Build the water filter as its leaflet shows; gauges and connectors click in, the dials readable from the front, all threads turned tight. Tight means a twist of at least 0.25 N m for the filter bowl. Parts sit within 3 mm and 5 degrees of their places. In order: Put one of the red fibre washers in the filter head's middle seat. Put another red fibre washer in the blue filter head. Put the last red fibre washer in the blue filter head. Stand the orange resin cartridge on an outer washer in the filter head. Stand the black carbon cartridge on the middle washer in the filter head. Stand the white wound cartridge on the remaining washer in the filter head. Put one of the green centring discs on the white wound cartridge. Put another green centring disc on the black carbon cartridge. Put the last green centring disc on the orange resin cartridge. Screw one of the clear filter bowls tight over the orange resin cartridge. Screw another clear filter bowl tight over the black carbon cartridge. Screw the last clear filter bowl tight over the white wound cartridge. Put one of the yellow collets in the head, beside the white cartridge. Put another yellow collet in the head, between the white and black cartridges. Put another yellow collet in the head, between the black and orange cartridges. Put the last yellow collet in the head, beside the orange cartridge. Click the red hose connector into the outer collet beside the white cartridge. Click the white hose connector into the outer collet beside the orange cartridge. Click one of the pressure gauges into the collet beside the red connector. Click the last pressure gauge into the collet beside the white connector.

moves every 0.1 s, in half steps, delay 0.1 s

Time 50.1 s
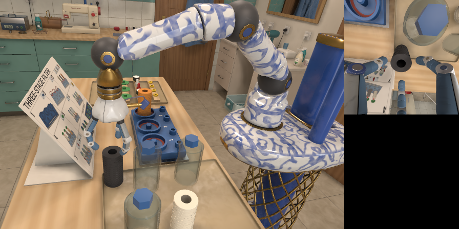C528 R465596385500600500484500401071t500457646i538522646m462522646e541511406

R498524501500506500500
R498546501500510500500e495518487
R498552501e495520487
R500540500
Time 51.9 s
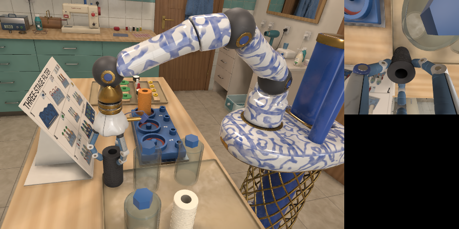C528 R465607385500600500479500402048t500468646i528516646m472516646e539515404

R501462502
R503436505
R504422516
R516438551500502500500
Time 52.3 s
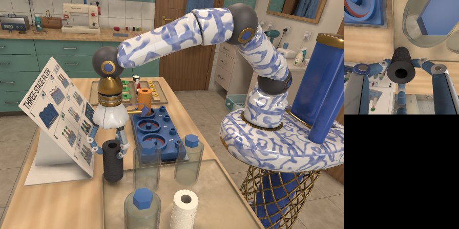C528 R465597386500600500480500402048t500467646i528516646m472516646e542510407

R526464586
R532480610e531446540
R535486615
R537490619
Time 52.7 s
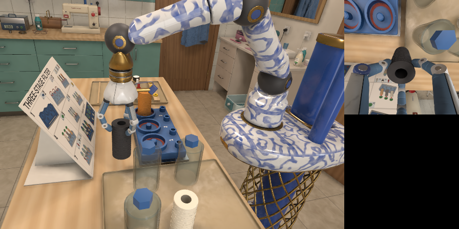C528 R471590404499600500479500402048t500467646i528516646m472516646e548498416

R538488621
R536488622
R537488619
R534490614
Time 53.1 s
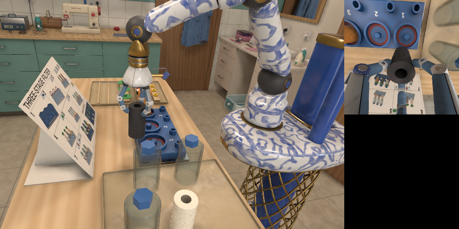C528 R479587430499600500479500402048t500467646i528516646m472516646e554489427

R530494602e512484535
R521508573e501494520
R514520543e493502508
R506516520
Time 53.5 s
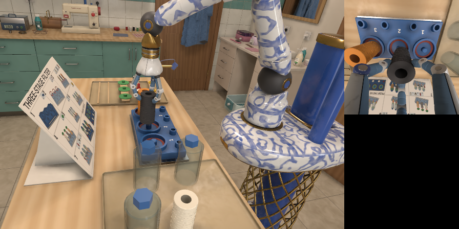C528 R485588449500600500479500402048t500467646i528516646m472516646e555487433

hold
R500500500500500500500
hold
hold
